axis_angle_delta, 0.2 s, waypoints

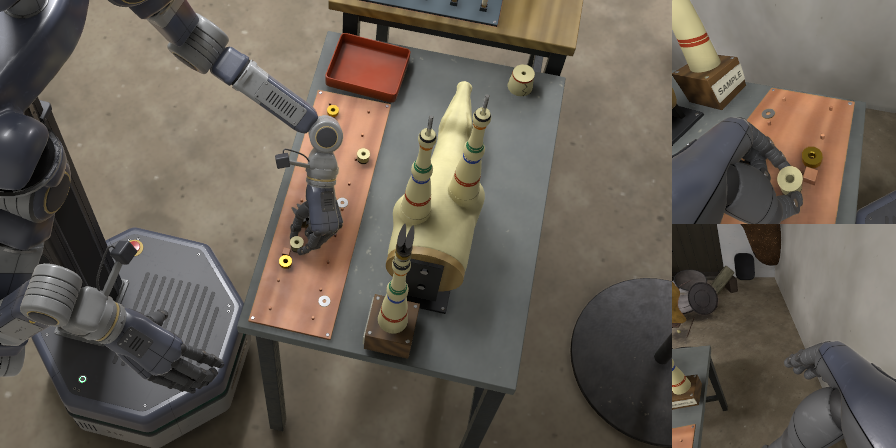R 351 -337 442, 25 43 -87, 87 -50 0, 96, tips 15 -12 123, 21 106 124, 4 106 125, -13 107 122, -28 104 102. L 403 68 19, -38 -33 -87, -65 76 0, 10, tips 15 -28 124, 16 -62 126, 7 -43 68, -10 -40 60, -21 -39 55. Base. Camera 685 -826 1847, -11 46 -88, 97 25 1

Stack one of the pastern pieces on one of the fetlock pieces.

right position: 0.0 0.0 0.0
left position: 0.0 0.0 2.5; gripper: 0.0; thumb: 0.1 -1.5 -0.4; index: 0.2 1.4 -0.4; middle: 0.0 0.0 -0.3; ring: 0.0 -0.1 -0.3; little: 0.0 0.0 -0.2
base: 0.0 0.0 0.0
